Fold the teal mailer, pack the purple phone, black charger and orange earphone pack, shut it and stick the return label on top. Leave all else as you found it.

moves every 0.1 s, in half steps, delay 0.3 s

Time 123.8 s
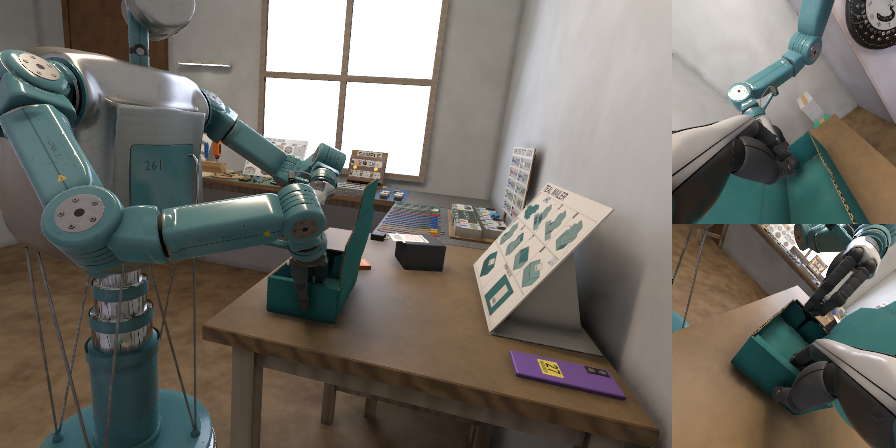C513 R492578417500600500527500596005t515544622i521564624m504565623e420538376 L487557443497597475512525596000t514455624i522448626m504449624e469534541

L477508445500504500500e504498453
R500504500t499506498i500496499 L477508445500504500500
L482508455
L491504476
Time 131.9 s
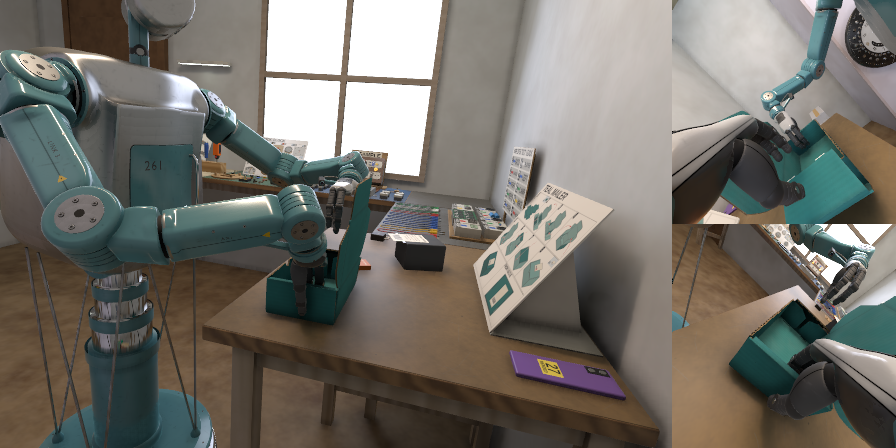C513 R492578417500600500527500596013t516534625i521562625m504561625e420538376 L505555479491587451514549586047t514485624i523423626m503423626e459535564

Ri500495500 L500502500
Rt500503499i501500500m500497499 Lt501499500
Rt501515496i500494497m501494498
Rt502526491i499488494m501491497 L499510496498500501500
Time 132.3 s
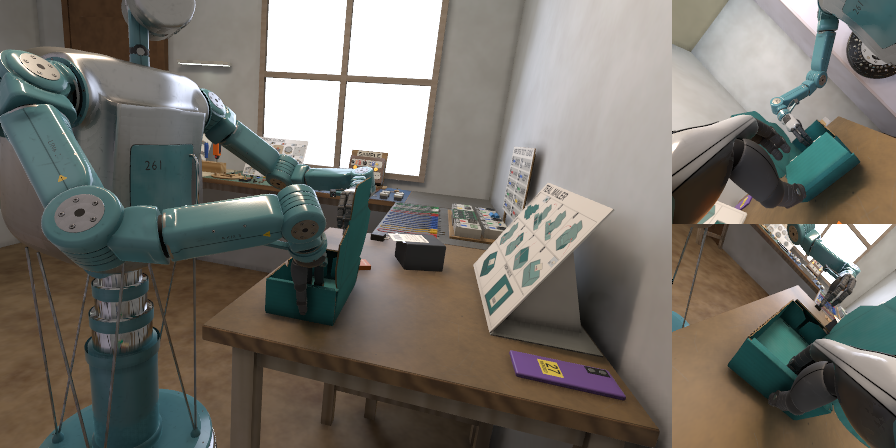C513 R492578417500600500527500596008t515535624i521557626m504558625e420538376 L510557487489582444516557580047t514485625i521422626m504422626e459535564

Rt503531486i499483492m501489495 L498528487491498501500
Rm500488494 L494544479487496502500
L494548477484496504500
L494540473487498502500
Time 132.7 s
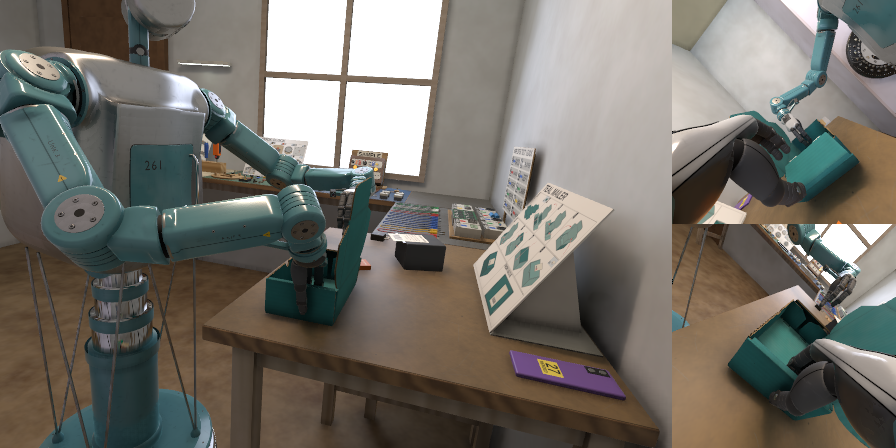C513 R492578417500600500527500596004t516538624i521556625m504557626e420538376 L509559486489581443516559580046t515484624i521422626m504422626e459537563

Ri496483492 L493526469493498502500
L492512464500500500500
L491504462507502498500
L491500460516504496500
